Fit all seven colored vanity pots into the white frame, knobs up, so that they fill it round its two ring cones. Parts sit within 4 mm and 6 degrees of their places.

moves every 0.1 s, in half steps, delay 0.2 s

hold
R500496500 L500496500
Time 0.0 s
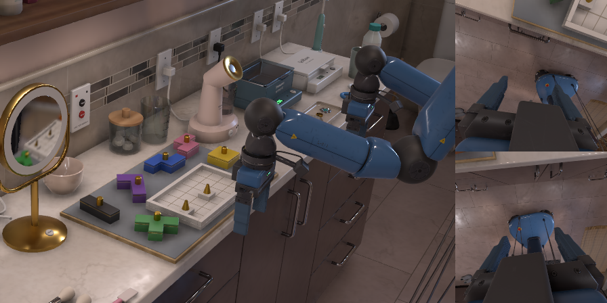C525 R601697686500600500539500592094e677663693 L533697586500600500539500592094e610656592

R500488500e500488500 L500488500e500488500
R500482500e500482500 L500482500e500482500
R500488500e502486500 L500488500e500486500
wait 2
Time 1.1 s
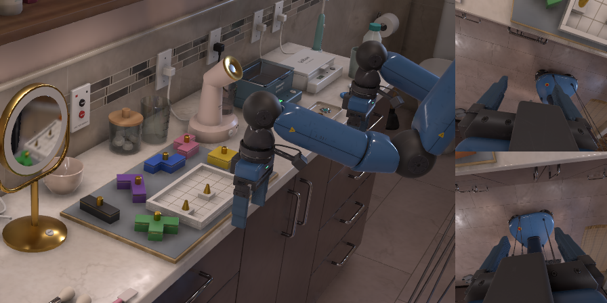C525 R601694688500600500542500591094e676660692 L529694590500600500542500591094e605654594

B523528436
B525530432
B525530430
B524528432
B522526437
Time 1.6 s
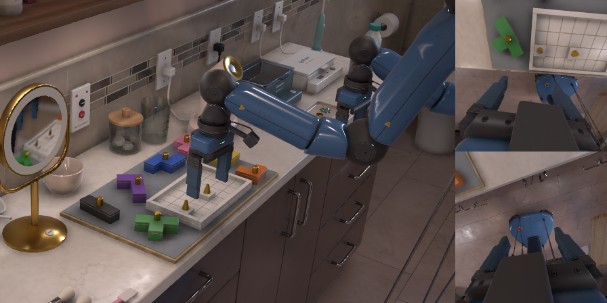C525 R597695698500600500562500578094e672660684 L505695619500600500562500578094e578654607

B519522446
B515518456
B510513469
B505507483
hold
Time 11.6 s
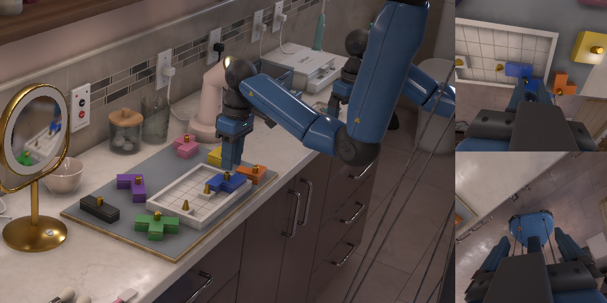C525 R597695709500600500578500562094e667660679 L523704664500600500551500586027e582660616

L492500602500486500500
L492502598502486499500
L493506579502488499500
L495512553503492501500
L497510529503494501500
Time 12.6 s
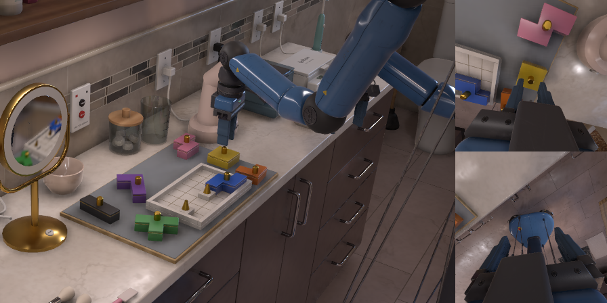C525 R597695709500600500578500562094e667660679 L520707698500600500536500593032e570653636

L501530497
L502534499
L500530500
L500518500
hold
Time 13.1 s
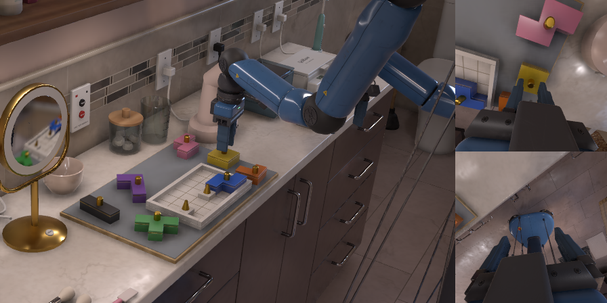C525 R597695709500600500578500562094e667660679 L520713697500600500536500593032e570653635

hold
L500500500500500500468
hold
L500498500
hold
hold
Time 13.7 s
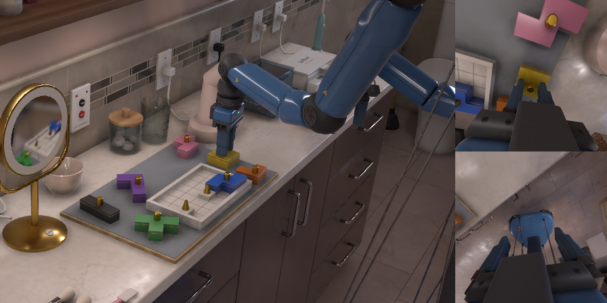C525 R597695709500600500578500562094e667660679 L520714697500600500536500593018e570653635

hold
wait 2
L500482500
L499462498
L498436492
L494422481
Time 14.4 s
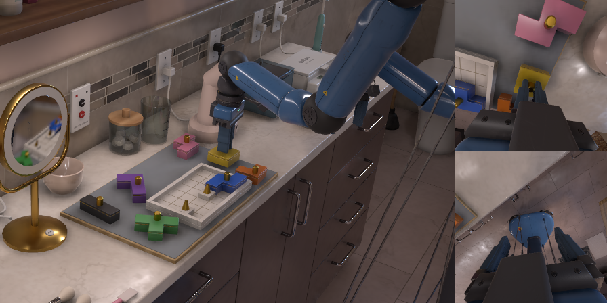C525 R597695709500600500578500562094e667660679 L520710697500600500536500593014e570653635

L480440454
L466468425
L459488408
L454496402
L455500399
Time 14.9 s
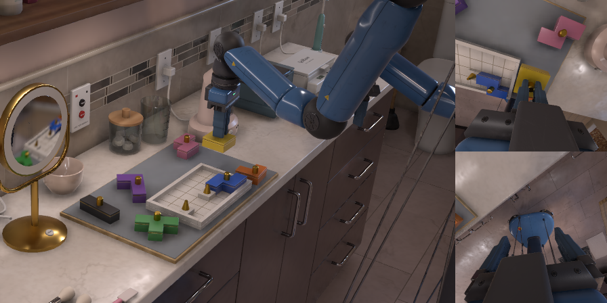C525 R597695709500600500578500562094e667660679 L513697682500600500536500593014e570655629

L456500401
L456500401
L454498402
L456500401
L456502401
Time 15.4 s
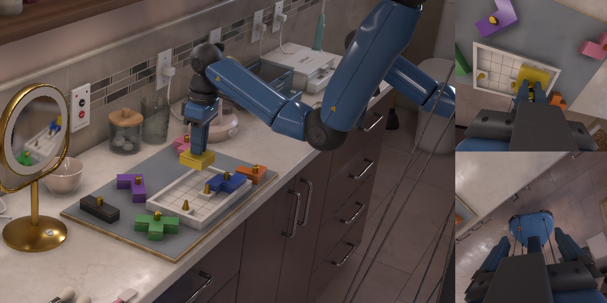C525 R597695709500600500578500562094e667660679 L500697655501600500536500593014e569657619

L459506411
L465514428
L481524456
L492530481
L498520496
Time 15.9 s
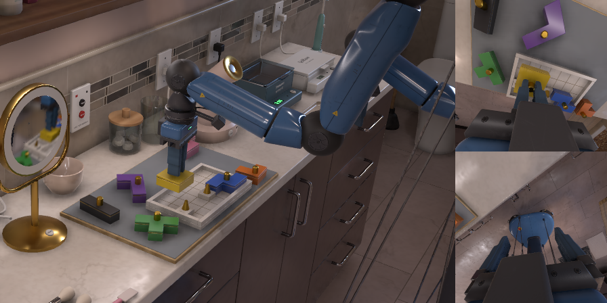C525 R597695709500600500578500562094e667660679 L491701633501600500536500593014e567657614

hold
hold
hold
L502502499
L503508501
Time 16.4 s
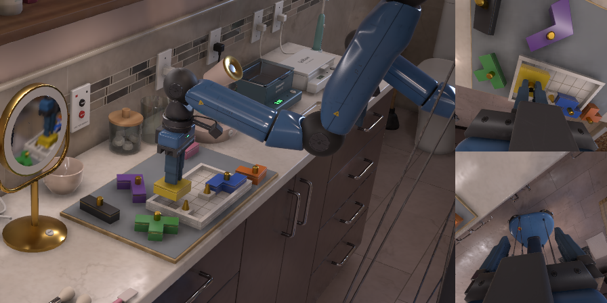C525 R597695709500600500578500562094e667660679 L490704633500600500537500593014e567657614

L501514502
L500516500
L500518500
L500516500
L499514498
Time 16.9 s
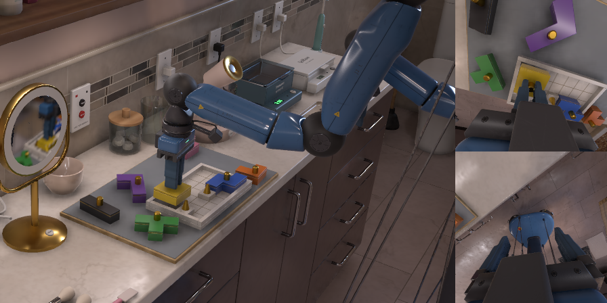C525 R597695709500600500578500562094e667660679 L491708633500600500536500593014e567657614

L499514498
L497510499
L497504499
hold
hold
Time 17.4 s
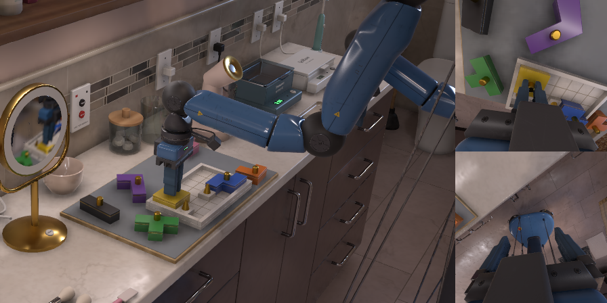C525 R597695709500600500578500562094e667660679 L490711633501600500536500593014e567657614

L498500501501500502513
hold
hold
hold
hold
hold
